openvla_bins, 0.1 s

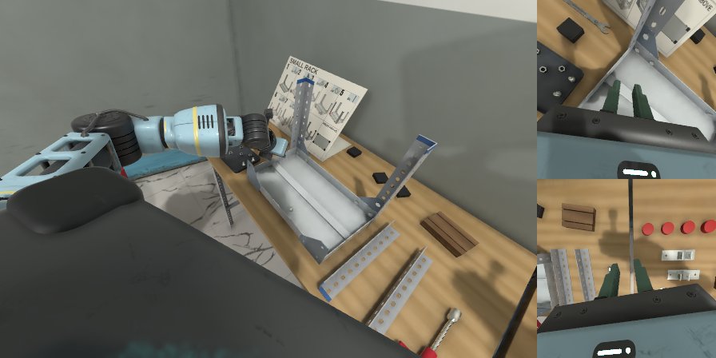R 532 205 270, 24 44 86, 72 51 -46, 26. L 36 -93 700, 34 13 93, 88 31 -37, 22. Base. Head 28 49. Camera 575, 0 -66 -75

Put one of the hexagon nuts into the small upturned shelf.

128 128 128 128 128 128 60 110 120 137 121 119 117 51 128 128 128 128 128
